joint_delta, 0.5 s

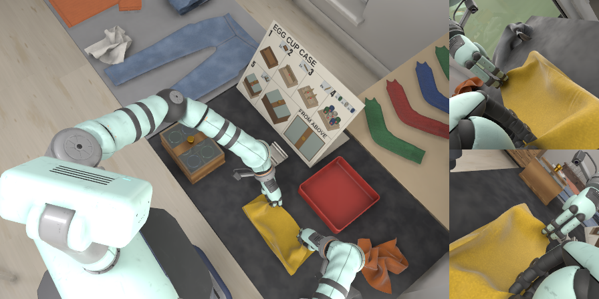R joints 33 29 -29 71 102 -87 -50, 462 -159 43, 0 4 -100, -3 100 4, 0, tips 13 36 102, 18 46 104, 3 45 104. L joints 64 29 -88 70 118 -36 -44, 458 7 43, 0 -4 -100, -6 100 -4, 0, tips 12 -37 102, 16 -48 105, 3 -46 104. Torso joints 320. Base. Camera 122 -228 1228, 24 36 -90, 82 -57 0

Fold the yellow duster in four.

R533464505395492515433500t501511495i499492497m500499500 L470452544394539455424500t503489495i500512495m500503499
